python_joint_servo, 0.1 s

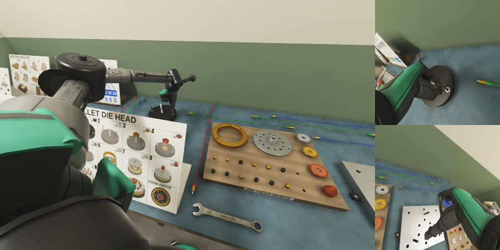R joints 112 43 -102 67 81 -66 36, 662 -299 300, 1 0 -100, 99 -17 1, 96, tips 15 -12 123, 21 106 124, 4 106 125, -13 107 122, -28 104 102. L joints 103 60 -122 71 63 -66 91, 553 545 88, 0 0 -100, -36 -93 0, 0, tips 15 -37 124, 16 -56 126, 6 -45 62, -10 -42 56, -22 -42 51. Torso joints 332. Base. Head 38 39. Camera 88 53 518, 58 48 -65, 62 -79 -3
right.servo_j([1.960, 0.750, -1.780, 1.171, 1.419, -1.148, 0.634])
right.gripper.move(0.096)
right.move_thumb(0.015, -0.012, 0.123)
right.move_index(0.021, 0.106, 0.124)
right.move_middle(0.004, 0.106, 0.125)
right.move_ring(-0.013, 0.107, 0.122)
right.move_little(-0.028, 0.104, 0.102)
left.servo_j([1.796, 1.053, -2.131, 1.240, 1.104, -1.146, 1.591])
left.gripper.move(0.000)
left.move_thumb(0.015, -0.037, 0.124)
left.move_index(0.016, -0.056, 0.126)
left.move_middle(0.006, -0.045, 0.062)
left.move_ring(-0.010, -0.042, 0.056)
left.move_little(-0.022, -0.042, 0.051)
torso.move(0.332)
base.move(0.000, 0.000, 0.000)
head.move(0.665, 0.675)

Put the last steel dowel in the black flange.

left.servo_j([1.782, 1.049, -2.130, 1.234, 1.106, -1.140, 1.597])
left.move_thumb(0.016, -0.045, 0.122)
left.move_index(0.017, -0.048, 0.123)
left.move_ring(-0.011, -0.042, 0.057)
